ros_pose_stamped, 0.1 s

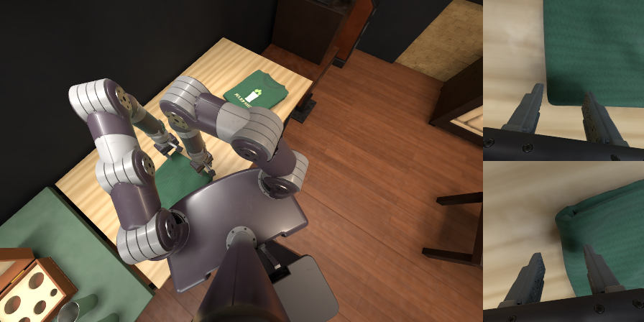R 297 38 65, -2 8 -100, -41 91 8, 54. L 446 153 63, -3 5 -100, -41 91 6, 53. Base. Camera -7 -23 836, 32 -15 -94, -42 -91 0
right_pose: {position: {x: 0.2971, y: 0.0380, z: 0.0650}, orientation: {x: 0.210, y: -0.977, z: -0.040, w: 0.000}}
right_gripper: {position: 0.0535}
left_pose: {position: {x: 0.4464, y: 0.1534, z: 0.0629}, orientation: {x: 0.209, y: -0.978, z: -0.029, w: 0.010}}
left_gripper: {position: 0.0533}
base: {forward: 0.0000, left: 0.0000, turn_left: 0.000}

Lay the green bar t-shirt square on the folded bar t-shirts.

right_pose: {position: {x: 0.2741, y: 0.0465, z: 0.0624}, orientation: {x: 0.239, y: -0.970, z: -0.037, w: 0.005}}
left_pose: {position: {x: 0.4491, y: 0.1508, z: 0.0610}, orientation: {x: 0.238, y: -0.971, z: -0.032, w: 0.008}}
